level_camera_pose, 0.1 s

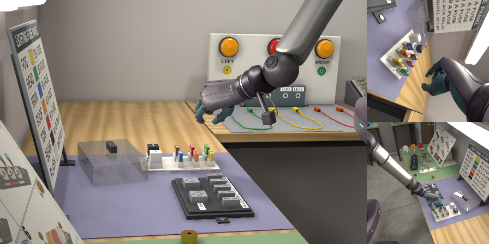R 72 280 1204, -15 68 72, -99 -5 -16, 9, tips 15 30 125, 15 64 125, 6 44 74, -10 40 66, -21 39 59. Camera 1231, 1 23 97, 100 -3 0
R518570551485568572401495484009t500500500i500500500m500500500r500500500l500500500

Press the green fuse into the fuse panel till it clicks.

R517578549484567572402495484009r499500500l499500500
